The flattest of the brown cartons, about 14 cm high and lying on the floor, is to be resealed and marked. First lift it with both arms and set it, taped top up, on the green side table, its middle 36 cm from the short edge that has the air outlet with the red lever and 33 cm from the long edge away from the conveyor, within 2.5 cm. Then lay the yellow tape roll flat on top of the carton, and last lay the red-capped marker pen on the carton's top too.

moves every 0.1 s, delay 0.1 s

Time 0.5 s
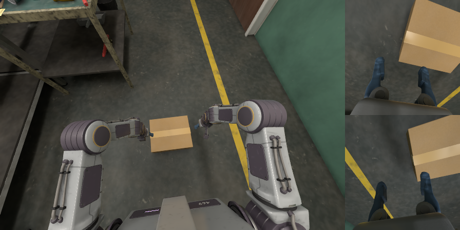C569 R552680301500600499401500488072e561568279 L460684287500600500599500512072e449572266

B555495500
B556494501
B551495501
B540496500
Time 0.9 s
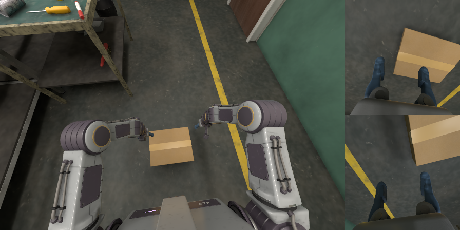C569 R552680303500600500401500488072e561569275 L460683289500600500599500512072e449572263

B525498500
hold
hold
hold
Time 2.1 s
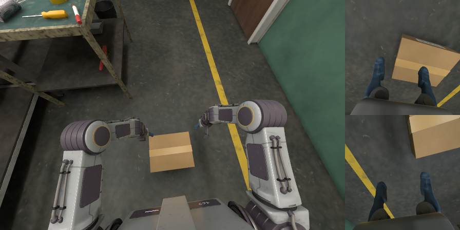C569 R552680302500600500401500488072e561569279 L460683288500600500599500512072e449572267

R501503499500502501500 L498503498500498499500
R502507494499505502492 L496506494500495498500
R504514488498510505500 L492512488499490495500
R505519484498515507486 L489517484499485493497
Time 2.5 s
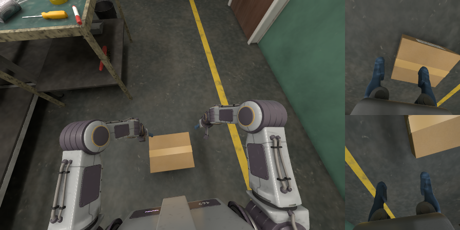C569 R552681301499600500400498492072e561569279 L459685287501600500599499515072e448573266

R507524482497518508500 L485522481499482491500
R507526481497520509485 L484524480499480490496
R508527480497521509500 L483524479499479490500
R508527480497521510494 L483524479500479490500
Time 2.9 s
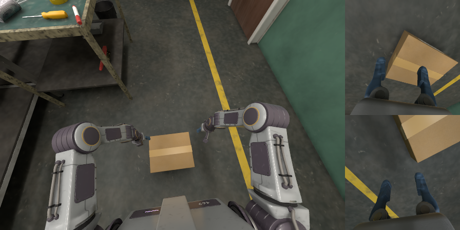C569 R554689295489599497401489513051e569575280 L454692281512599500593489536068e438578266

R508526480497521509500 L484524479500479490500
R508526480497520510492 L484524479500479490500
R507526480497520510500 L483524479499479490500
R508527480497521510492 L483524479499479490496
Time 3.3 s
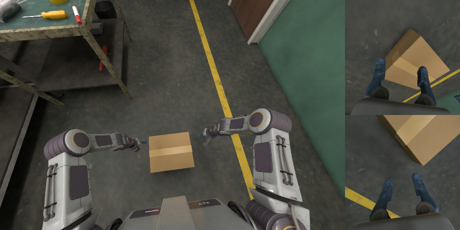C569 R557699289477597498409479537039e578584278 L449700274523597504579479558068e426586262

R508527480497521509500 L483524479499480490500
R508527480497521509492 L483524480500480490495
R508526480497521509500 L483524480500479490500
R508526481497521510491 L484524480500479490500
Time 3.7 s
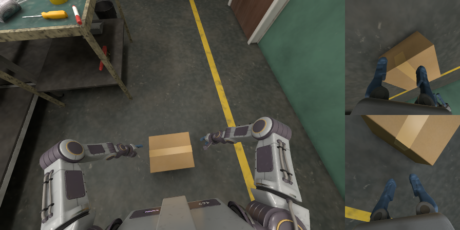C569 R559708282466594501424472559027e587595274 L443709267533594510560472575062e416596255

R507527483498521510500 L486526483499479490500
R505529487498521510491 L490527487499479490500
R502530492497521509500 L495529492499480490500
R500531497497521509493 L498531497500479490497
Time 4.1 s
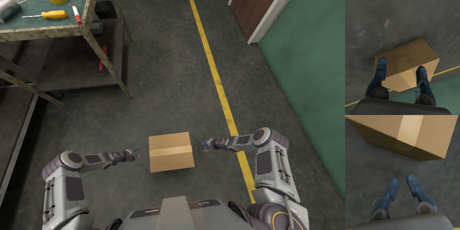C569 R561718276457590508445467577014e593606268 L438718262540590517535467588062e410607247

R498532500497521510500 L501532500500479490500
R497532501498520510496 L503532501500479490496
R497532500498520509500 L504531501500480491500
R497530500498519508495 L504530501500481491500
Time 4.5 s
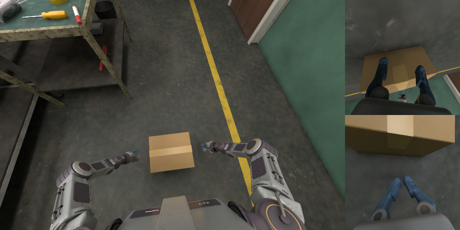C569 R561729276450585516469465589002e593620259 L438729262545585527509465593058e411620238

R497524500498515507500 L503524501500485493500
R498517500499511505500 L502517501500489495500
hold
R499504501500503501500
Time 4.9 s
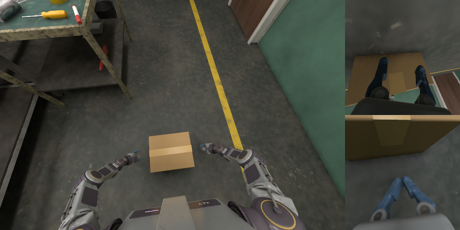C569 R560737276447582522487466593000e589632250 L439736262546582534490466594058e418632230

R499501501 L501501501500499500500
hold
hold
hold
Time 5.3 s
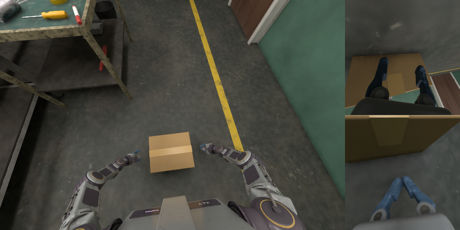C569 R560737276447581523489466593000e588634248 L439737262546582535489466593058e419634228

hold
R496500500 L504500501
R490501499 L510501502
R481502497 L519503502
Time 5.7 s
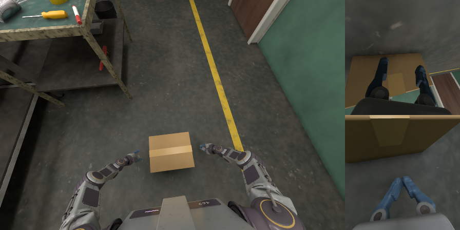C569 R560737276447582523489466593000e588634248 L440737262546582535489466593058e419633228

R473503496 L527504503
R467504495 L532504503
R467504495 L534503503501500500500
R470503496501500500500 L529503503
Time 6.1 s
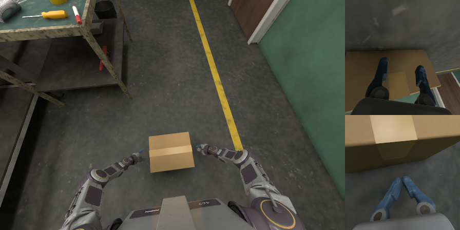C569 R550738275447581523489466593000e585634250 L449738263546582535489466593058e421634230

R476502496 L524502503
R483501497 L516501502
R490500498 L511500501
R495500500
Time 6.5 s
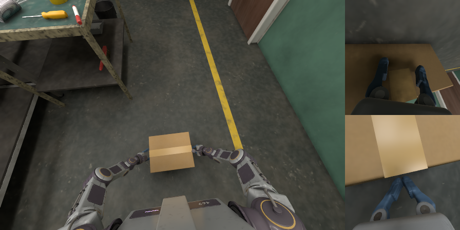C569 R542739274447581524489465593000e581635250 L457739263546581536489465593058e425635232

hold
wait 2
R500499500
R497499499 L503500500
R495499499 L506500501
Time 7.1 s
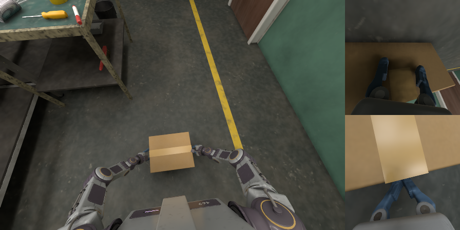C569 R542739274447581524489465593000e580635251 L458739264546581536489465593058e425635232

R492500499 L508500501
R490500499 L510500502
R489500499 L511500502
R489500499 L512500502
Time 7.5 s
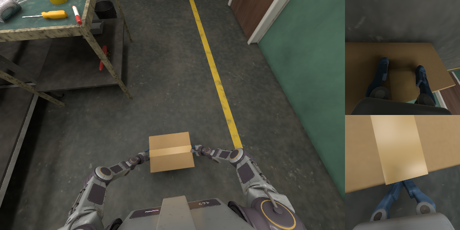C569 R541739274448582524489465593000e580635251 L458739264545582536489465593058e425635233

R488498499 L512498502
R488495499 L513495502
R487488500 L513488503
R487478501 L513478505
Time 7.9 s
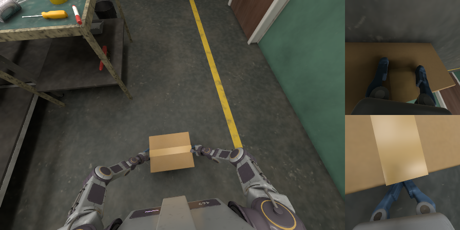C569 R541738274449582525489465593000e581634252 L458739264544582536489465593058e425634233

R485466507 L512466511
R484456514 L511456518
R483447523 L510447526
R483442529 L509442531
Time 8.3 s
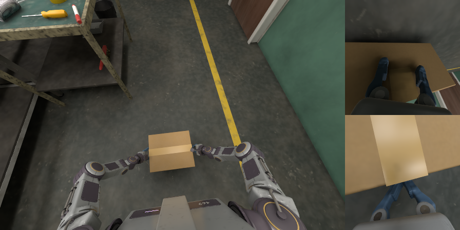C569 R541730275450583524488466593000e586626259 L458730265543583536489466593058e418626239

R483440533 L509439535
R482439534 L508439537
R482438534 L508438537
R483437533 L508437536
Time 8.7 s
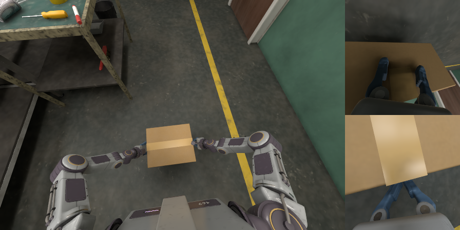C569 R540711284450583524488466593001e593610267 L457711274543583535489466593058e410610245

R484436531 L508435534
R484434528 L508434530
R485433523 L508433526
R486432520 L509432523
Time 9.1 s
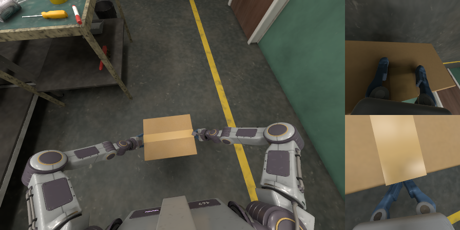C569 R539690295450583524489466593001e597594269 L456691285543583535489466594058e405593247

R486431518 L509431521
R486430518 L509431521
R486430519 L508431522
R487431519 L508431522
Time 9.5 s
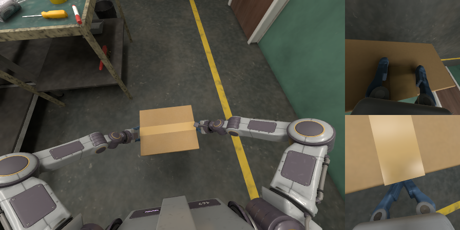C569 R538668301450583524489466593000e602578267 L455668291543583535489467594058e401577244

R487433518 L508432521
R487437517 L508436520
R488448514 L508448516
R488462510 L508462513
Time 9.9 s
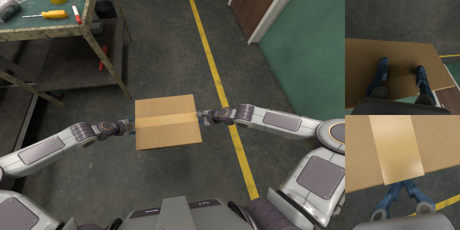C569 R537647306449583524489466593000e604566263 L454647296544583535489467594058e400565239

R489477506 L509477509
hold
hold
hold
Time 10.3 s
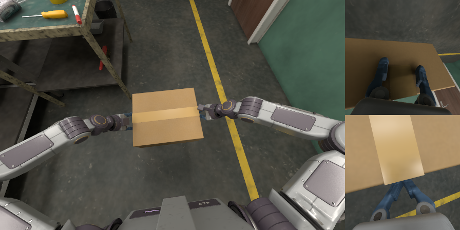C569 R537638309449583524489466593000e604562261 L454638299544583535489467594058e401561237

hold
R490493502 L509493503
R490490501e498496502 L509490503e500496501
R490486501e498492502 L509486503e500492501
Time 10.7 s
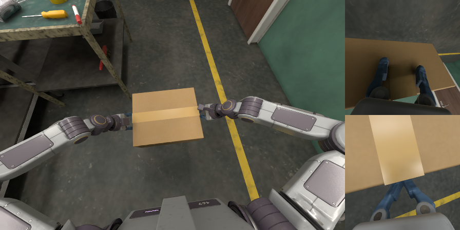C569 R537638309449583524489466593000e604562261 L454638299544583535489466593058e401561237

R490482501e498487502 L509482503e501487502
R490478501e498483502 L509478504e501483502
R490474501e498479502 L509474504e501479502
R490470501e498475502 L509470504e501476502
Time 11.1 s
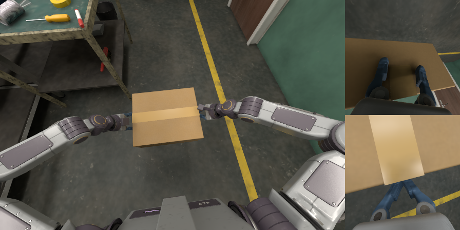C569 R536638309449583524489466593000e604563261 L454638299544583535489466593058e401562237

R491467501e498472501 L510467503e501473501
R491464501e498470500 L510464503e501471500
R491464501e498471500 L510463503e501471500
R490465501e498472501 L509465503e501472500
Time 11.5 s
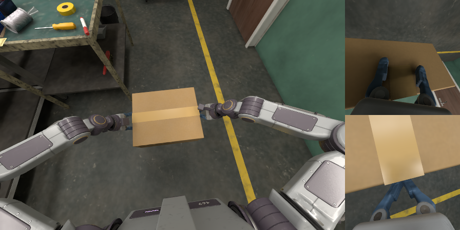C569 R537637309449583524489466593000e604563261 L454637299544583535489466593058e401562237

R490467501e498473502 L509467504e501473501
R490467501e498473502 L509467504e501473501
R490468501e498473502 L509467504e501473501
R490468501e498473502 L509468503e501473501
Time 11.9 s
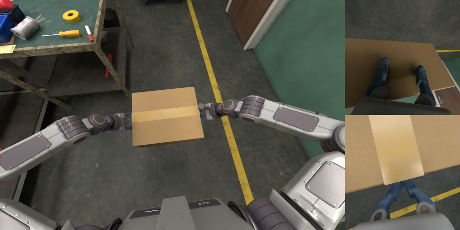C569 R537636309449583524489466593000e604562260 L454636299544583535489466593058e401561236

R490469501e498473502 L509470503e501474502
R490469501e498473502 L509469503e501474502
R490468501e498473502 L509468503e501473501
R490468501e498473502 L509468503e501473501
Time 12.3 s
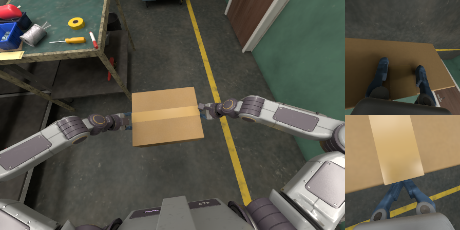C569 R537636309449583524489466593000e604562260 L454636299544583535489466593058e401561236

R490467501e498473501 L509467503e501473501
R490469501e498473501 L509468503e501474501
R490471501e498475502 L509471503e501476502
R490470500e498475502 L509470503e501475502
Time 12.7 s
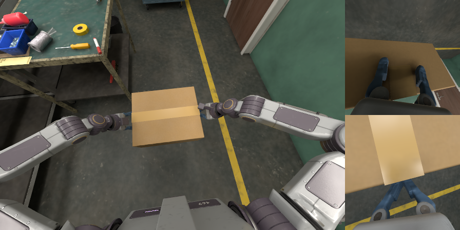C569 R537636309449583524489466593000e604562260 L454636299544583535489466593058e401561236

R490469500e498474502 L509470504e501474502
R491469501e498473502 L509468504e501474502
R490468501e498473502 L509468504e501473502
R490469501e498473502 L509468503e501473502
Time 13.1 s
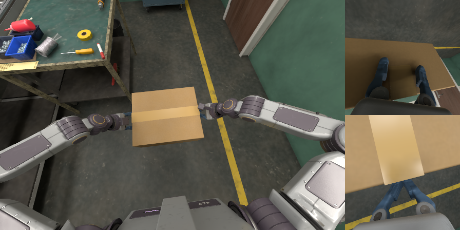C569 R537636309449583524489466593000e604562260 L454636299544583535489466593058e401561236

R490467501e498472501 L509467503e501472501
R490469500e498473501 L509468503e501474501
R491469501e498474501 L509469503e501475501
R491471501e498475502 L509471503e501476502
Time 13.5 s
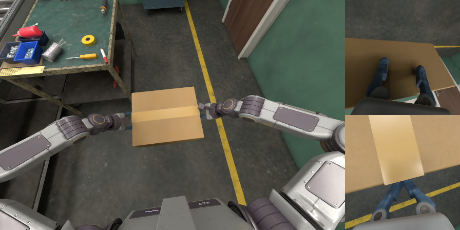C569 R536636309449583524489466593000e604562260 L454636299544583535489466593058e401561236

R490469501e498474502 L509470503e501475502
R490468500e498474502 L509469503e501474502
R490467500e499473501 L509467503e501473501
R491468500e498473501 L509468503e501473501
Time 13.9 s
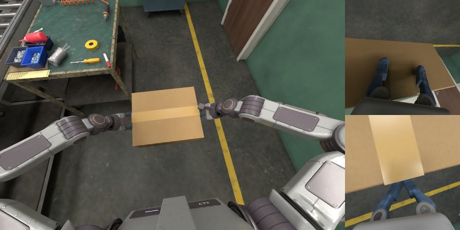C569 R536636309449583524489466593000e604562260 L454636299544583535489466593058e401561236

R491471501e498474502 L510470503e501475502
R490470501e498474502 L509470503e501474502
R490469501e498474502 L509468503e501474502
R490468501e498473502 L509467503e501473501
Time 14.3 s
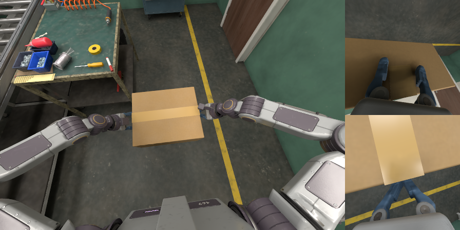C569 R537636309449583524489466593000e604562260 L454637299544583535489466593058e401561236

R490469501e498473502 L509469503e501474502
R490468501e498473502 L509468503e501473502
R490467500e498472501 L509467503e501472502
R490467500e498472501 L509467503e501472501
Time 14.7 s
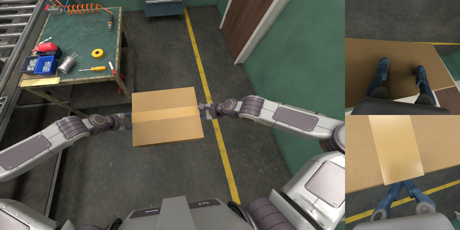C569 R537636309449583524489466593000e604562261 L454637299544583535489466593058e401561236

R490470500e498474502 L509470503e501474502
R491473501e498476503 L509473503e501476503
R491477501e498479504 L509477503e501479504
R491481501e497483503 L509481503e501484503
